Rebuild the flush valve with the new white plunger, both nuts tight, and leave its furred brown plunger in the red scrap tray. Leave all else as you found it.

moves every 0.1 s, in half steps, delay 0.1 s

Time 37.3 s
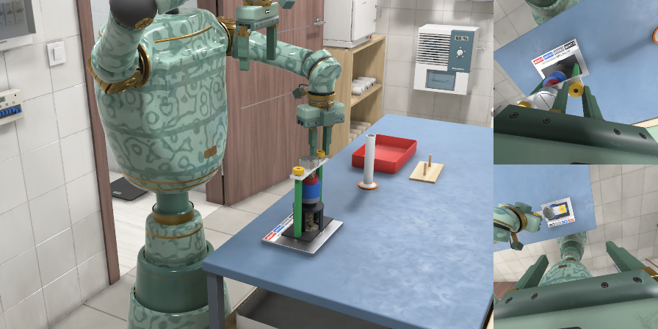C522 R503572584500600500450500414110e443533547 L543635609500600500587500549025e548594679

L501498502500388500500
L500498500500388500500
L500498500502388499500
L500498500500388500500
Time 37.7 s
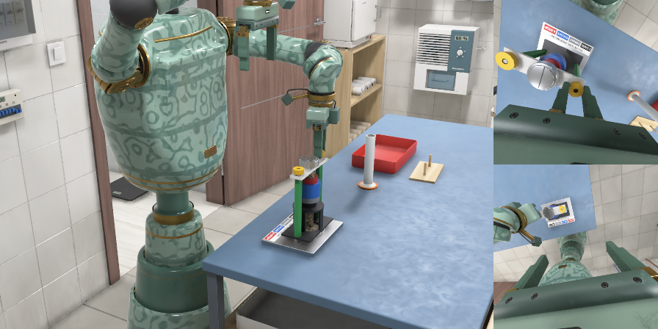C522 R503572584500600500450500414110e443533547 L543635609501600500522500598025e550587680

L500498500500388500500e503476503
L500498500500388500500
L500498500500388500500
L500498500500388500500
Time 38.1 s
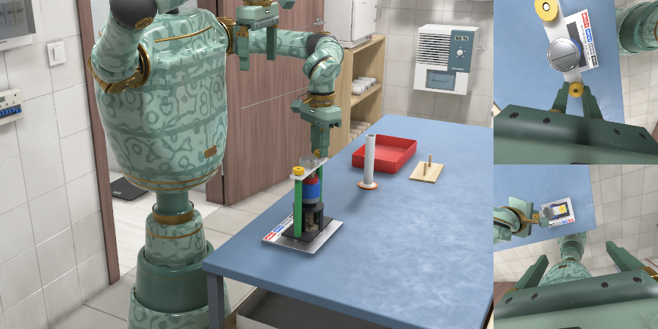C522 R503572584500600500450500414110e443533547 L542635609501600500442501581025e550581680

L500498500500388500500
L500498500500390500500
L500498500498390501500
L500498500498388501500
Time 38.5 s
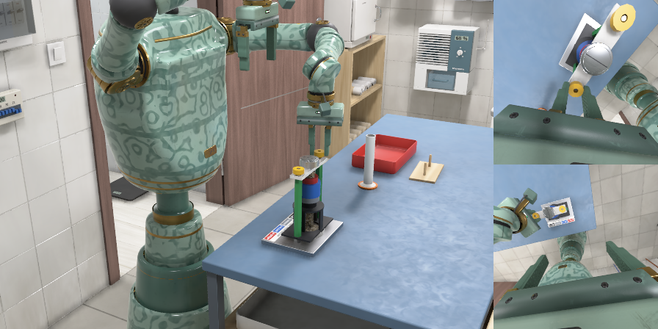C522 R503572584500600500450500414110e443533547 L542635609501600500401501512025e550573680

L500498500498388501500
L500498500500388500500
L500498500500388500500
L500498500498388501500
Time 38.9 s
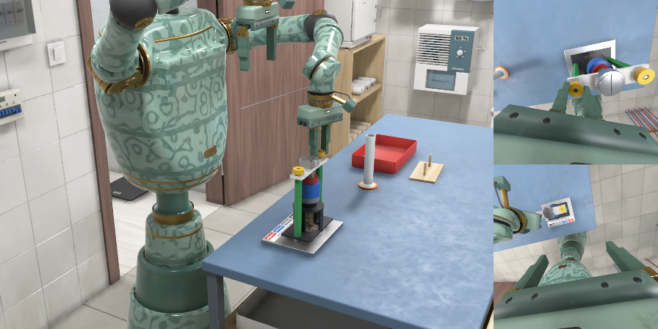C522 R503572584500600500450500414110e443533547 L542635609500600500425500433025e549566679

L500498500498390501500
L500498500500390500500
L500498500500388500500
L500498500500388500500
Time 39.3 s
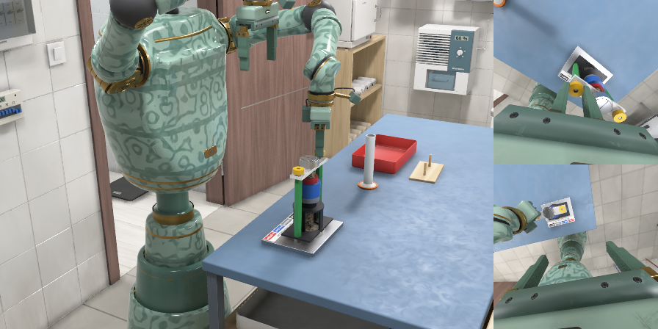C522 R503572584500600500450500414110e443533547 L542635609500600500499500400025e547559678

L501498502500396500500
L501496502499436498500
L500492500499478498500
hold
